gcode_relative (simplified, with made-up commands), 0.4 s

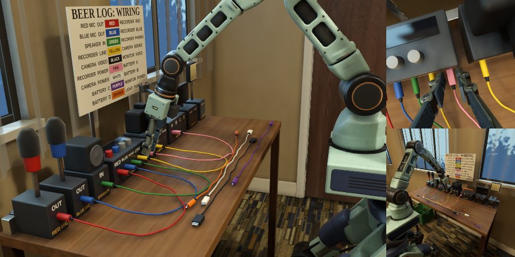R 626 76 65, 34 0 -94, -1 -100 0, 24. Base. Camera 87 1077 480, 35 -89 -30, -93 -35 -3

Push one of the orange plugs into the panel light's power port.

G91 G1 X-8.0 Y-1.4 Z10.9 A0.0 B0.0 C-1.5 S24.0
